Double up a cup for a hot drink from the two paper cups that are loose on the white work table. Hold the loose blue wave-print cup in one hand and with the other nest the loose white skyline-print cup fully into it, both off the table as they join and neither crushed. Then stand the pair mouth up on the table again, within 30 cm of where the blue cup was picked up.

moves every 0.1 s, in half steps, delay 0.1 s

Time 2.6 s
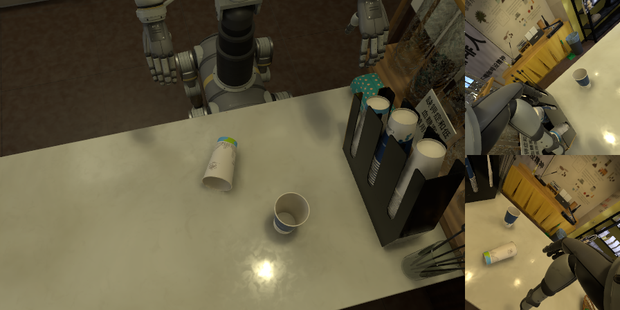C565 R464697402500600500524500403080t513490603i518589604m503590605r489590602l476588586e396655473 L573679402500600500476500597080t513510603i518411604m503411605r489410602l476412586e621660480

hold
Rt500499500i500502500
Rt500493497i500508496m500505498r500502499
Rt500486493i500515492m500511494r500508496l500504497
Rt499483489i500519487m500517488r500512493l499510493
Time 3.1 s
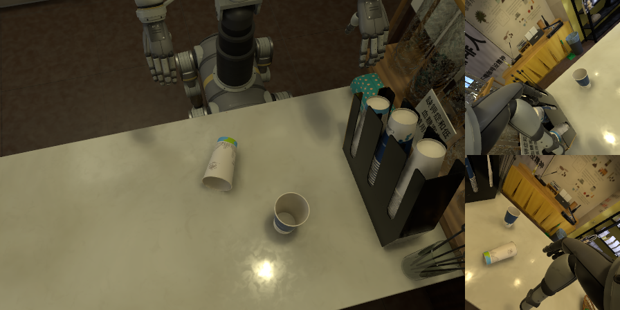C565 R464697402500600500524500403080t512486602i518592603m503592604r489591602l476588586e396655473 L573680402500600500476500597080t513510603i518411604m503411605r489410602l476412586e621660480

Rt500485488m500513490r500518487l498515486
Ri500509492m500509493l498513488
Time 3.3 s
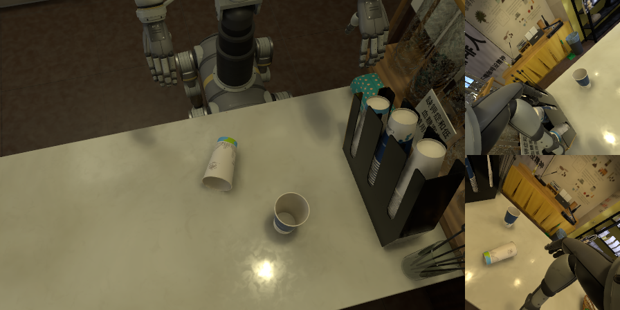C565 R464697402500600500524500403080t512477597i518601599m503600600r489597599l477590584e396655473 L573680402500600500476500597080t513510603i518411604m503411605r489410602l476412586e621660480

Ri500504495m500506495
Rm500504497r500504497
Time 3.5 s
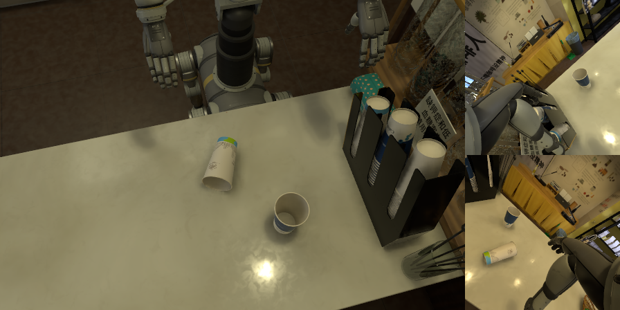C565 R464697402500600500524500403080t512469590i518609591m503607593r489609589l475601575e396655473 L573680402500600500476500597080t513510603i518411604m503411605r489410602l476412586e621660480

Rl500503496
R500500500501500497500l499503496
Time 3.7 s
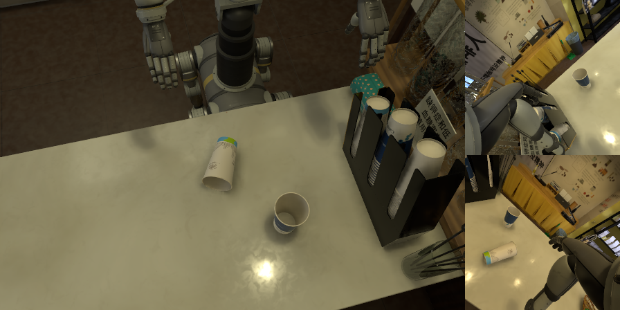C565 R464697402500600500524500403080t512469589i518609590m503610591r489610588l475602574e396655473 L573680402500600500476500597080t513510603i518411604m503411605r489410602l476412586e621660480

R504500498503502492500
R506496495505506479500e495508503
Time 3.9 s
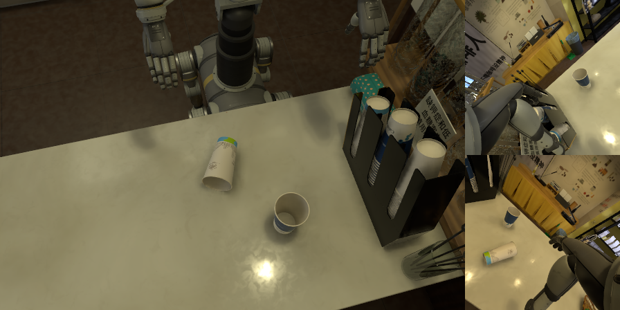C565 R464697402502600501524500403080t512469589i518610589m503611591r489611588l475602573e395656473 L573680402500600500476500597080t513510603i518411604m503411605r489410602l476412586e621660480

R512492492507512465500l499503497e487518506
R514488488511516450500e483528506
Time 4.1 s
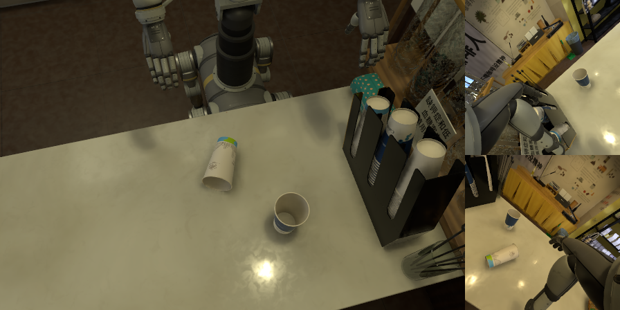C565 R466696401511599503521500402080t512469589i518610589m503611591r489611588l475603573e394658474 L573680402500600500476500597080t513510603i518411604m503411605r489410602l476412586e621660480

R515480481515520437500e479536506
R514466473517526422500e476546505
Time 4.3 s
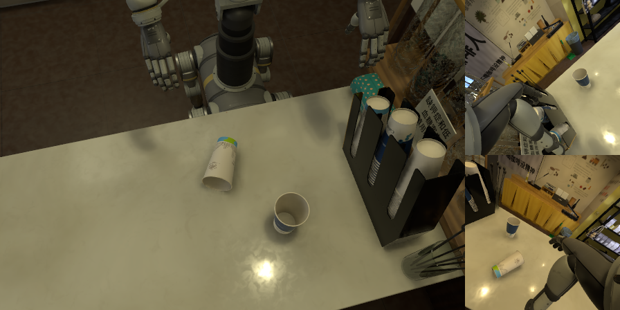C565 R468695400526596505517501401080t512469589i518610589m503611591r489611588l474604571e393660474 L573680402500600500476500597080t513510603i518411604m503411605r489410602l476412586e621660480

R508454462521530412500l500501499e475554503
R494440452524534401500e477562503
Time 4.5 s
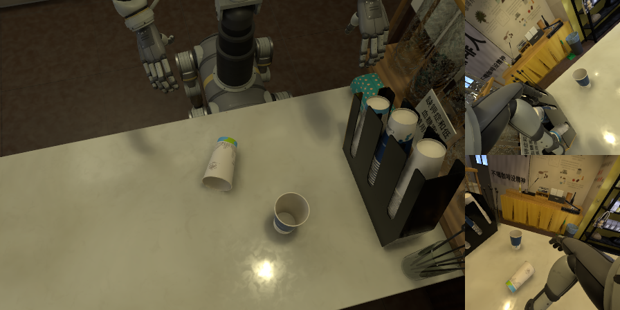C565 R471690396561579508505506400080t512469589i518610589m503611591r489611588l474605570e390667475 L573679402500600500476500597080t513510603i518411604m503411605r489410602l476412586e621660480

R475430436526538391500e478570500
R451424424528542381500e482572495
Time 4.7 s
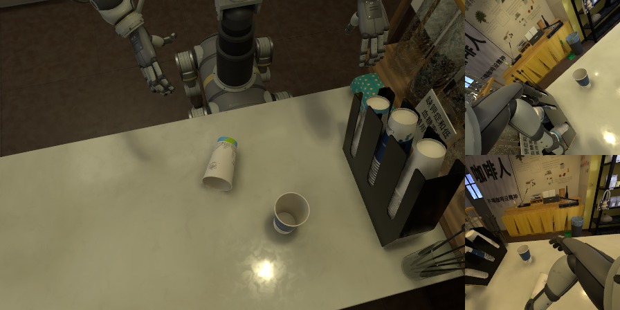C565 R471684392581558506498513401080t512469589i518610589m503611591r489611588l474606569e388671475 L573680402500600500476500597080t513510603i518411604m503411605r489410602l476412586e621660480

R420426415532542375500e486576494
R391438407533542372500e491586487
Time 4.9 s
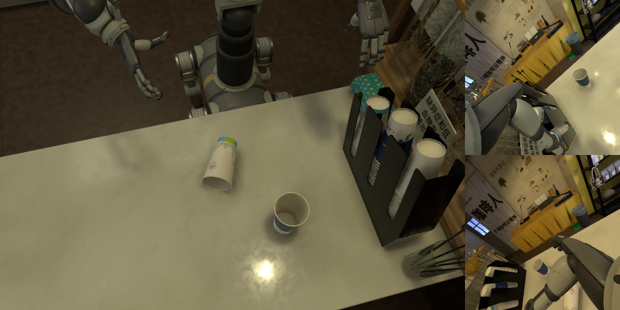C565 R466674383598517496491527404080t512469589i518610589m503611591r489611588l474606569e386679475 L573679402500600500476500597080t513510603i518411604m503411605r489410602l476412586e621660480

R367458398534544371500e496586484
R350486400536542370500e505584478
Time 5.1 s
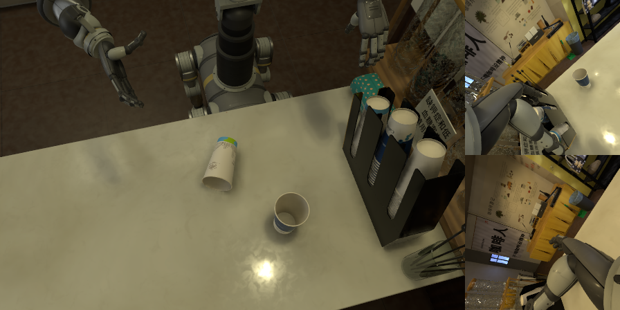C565 R455665373593470479493543410080t512469589i518610589m503611591r489611588l474606569e385688473 L573679402500600500476500597080t513510603i518411604m503411605r489410602l476412586e621660480

R346516406536540370500e513582471
R356546413536536375500e519576466
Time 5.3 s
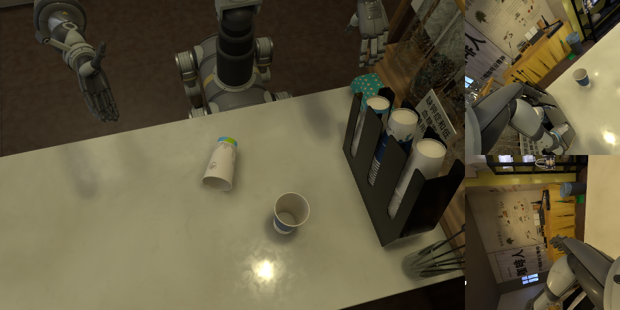C565 R437662361564435459504556417080t512469589i518610589m503611591r489611588l474606569e386697471 L573680402500600500476500597080t513510603i518411604m503411605r489410602l476412586e621661479

R377574423537532381500e527572460
R405608426541528388500e531566455
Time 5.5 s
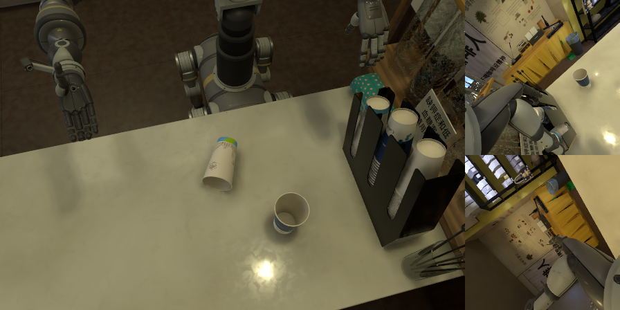C565 R416668348512421440527561425080t512469589i518610589m503611591r489611588l474606569e389710465 L573679402500600500476500597080t513510603i518411604m503411605r489410602l476412586e621660480

R439620432541524397500
R472622443539518407500
